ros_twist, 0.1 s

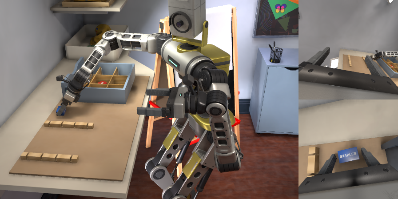R 581 -285 33, 53 -21 -82, -36 -93 0, 78. L 380 377 369, 83 -55 -7, -56 -83 -1, 110. Base. Camera 688 1212 859, -31 -82 -48, -93 36 -1

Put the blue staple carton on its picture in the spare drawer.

right_twist: {linear: {x: -0.001, y: 0.001, z: -0.008}, angular: {x: 0.00, y: 0.00, z: 0.00}}
right_gripper: {position: 0.078}
left_twist: {linear: {x: 0.000, y: 0.000, z: 0.000}, angular: {x: 0.00, y: 0.00, z: 0.00}}
left_gripper: {position: 0.110}
cmd_vel: {linear: {x: 0.000, y: 0.000}, angular: {z: 0.00}}
